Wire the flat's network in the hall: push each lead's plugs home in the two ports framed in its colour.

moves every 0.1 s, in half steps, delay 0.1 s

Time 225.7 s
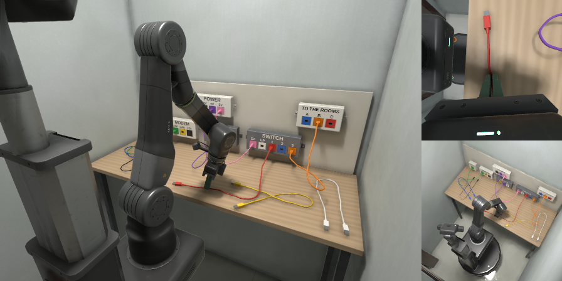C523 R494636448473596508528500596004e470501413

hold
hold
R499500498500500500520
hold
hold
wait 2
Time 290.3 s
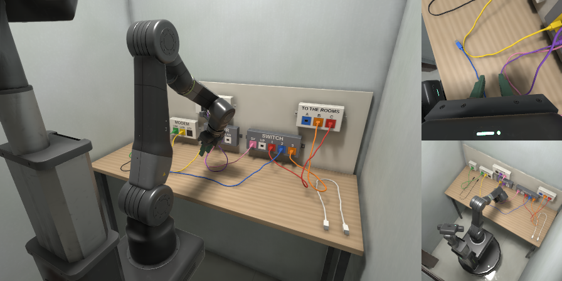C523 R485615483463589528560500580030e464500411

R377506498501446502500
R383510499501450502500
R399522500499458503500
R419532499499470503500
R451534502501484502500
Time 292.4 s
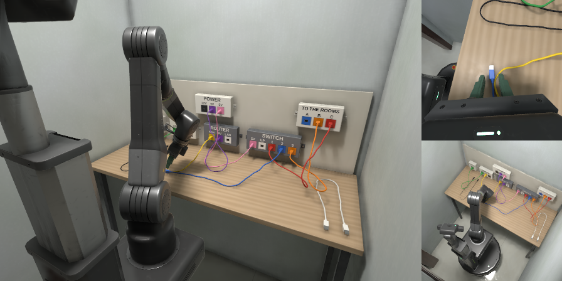C523 R449632483454588509519500598024e457505427

R496522497
R501510497
hold
hold
hold
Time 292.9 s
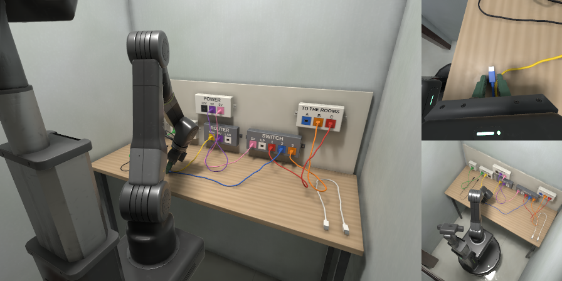C523 R449636483454588509519500598024e457506430

hold
R500498500500500500476
hold
hold
hold
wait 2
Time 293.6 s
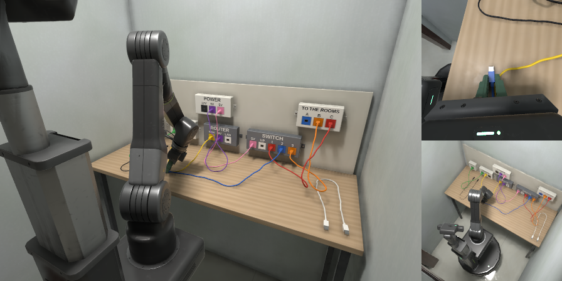C523 R449636483454588509519500598013e457506430

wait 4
R503484498
R507464496
R517438493502504499500
R526418492500508500500
R541406486500516500500
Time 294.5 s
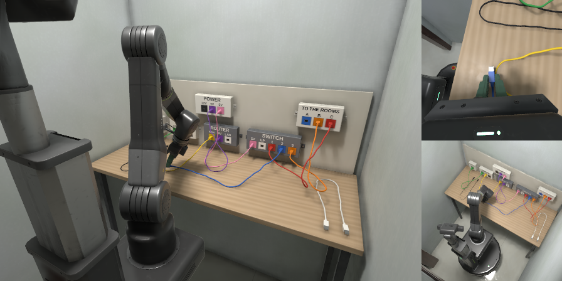C523 R452623482455588510522500597013e457501417

R554404481500526500500
R564406475501532502500
R570410474500534500500
R578416472500536500500
R584422469500536500500
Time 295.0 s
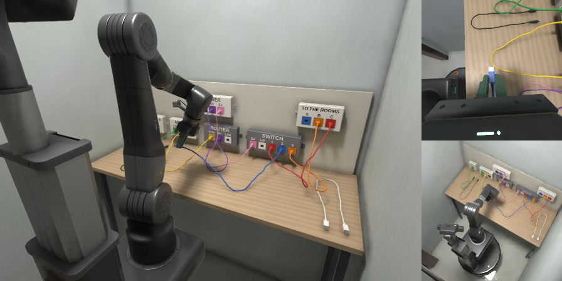C523 R470598476459588524550499586013e454498392

R588426469498536501500
R590428468498536501500
R590426468500536500500
R588426469499536498500
R591428470499536498500
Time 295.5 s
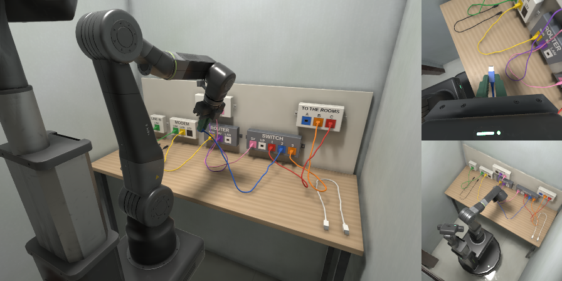C523 R495577466470588537577500564013e448498383

R594434472500536500500
R601450471500536500500
R610468471500536500500
R617480471500538500500
R620488472499538498500
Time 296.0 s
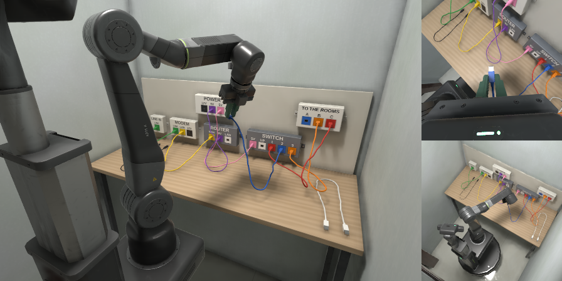C523 R524564457484588545594501533013e452498389

R620490472499538498500
R618492473502538499500
R617496480502538499500
R617500492499538498500
R612514515499538498500
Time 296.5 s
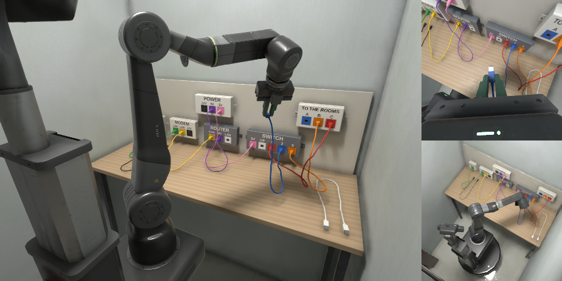C523 R557562451501588548600500497013e468499396

R605530540499538498500
R602538555499538498500
R599542561501536497500
R588544563501532497500
R576544563502528499500
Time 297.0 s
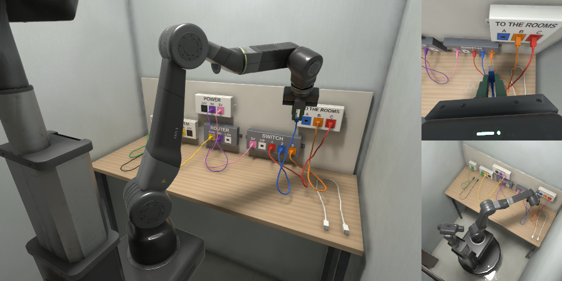C523 R585572464517588544593500463013e488505408

R555538561502516499500
R535532554501506497500
R517518539
R508506523
R501500511
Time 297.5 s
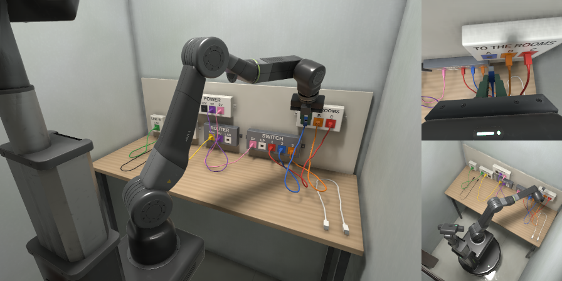C523 R595579476521588543590500456013e497511417

R497500504
hold
hold
hold
hold
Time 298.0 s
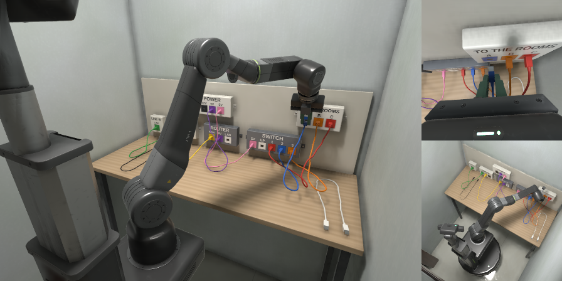C523 R595579476521588543590500456013e498511417

R493498499
hold
R496496500
hold
hold
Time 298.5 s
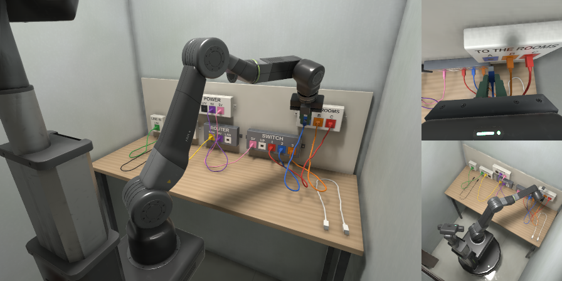C523 R595579476521588543590500456013e497511417

hold
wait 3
R501498506501502502500
R505498513
R506498515501502502500
R504496511
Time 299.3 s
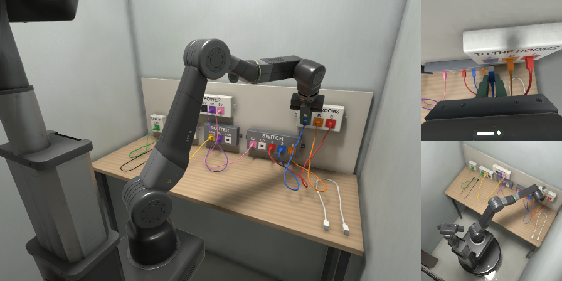C523 R596579479521588543589501455013e499512418

R502498508
R501500506
R500502504
R501502506
R502500508
